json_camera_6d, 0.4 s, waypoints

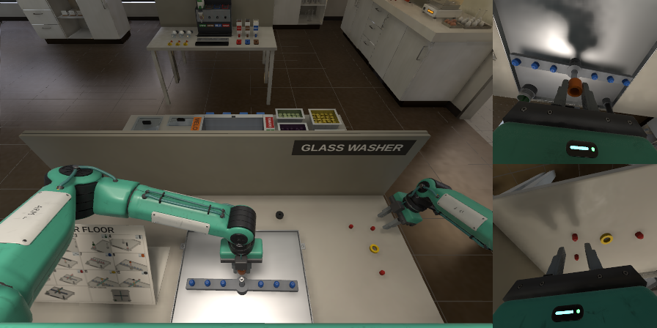R 532 219 871, -34 63 70, 0 75 -67, 39. L -13 309 667, 0 79 62, 100 0 0, 26. Base. Head 0 48. Camera 867, 0 -67 -75
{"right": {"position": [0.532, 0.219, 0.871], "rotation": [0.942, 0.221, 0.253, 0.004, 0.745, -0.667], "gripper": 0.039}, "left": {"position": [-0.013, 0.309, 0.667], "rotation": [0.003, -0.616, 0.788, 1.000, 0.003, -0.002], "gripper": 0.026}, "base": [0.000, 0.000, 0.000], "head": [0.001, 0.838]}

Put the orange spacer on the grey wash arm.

{"right": {"position": [0.532, 0.219, 0.872], "rotation": [0.942, 0.222, 0.253, 0.004, 0.745, -0.667], "gripper": 0.039}, "left": {"position": [-0.012, 0.328, 0.659], "rotation": [0.003, -0.616, 0.788, 1.000, 0.003, -0.001], "gripper": 0.000}, "base": [0.000, 0.000, 0.000], "head": [0.002, 0.839]}
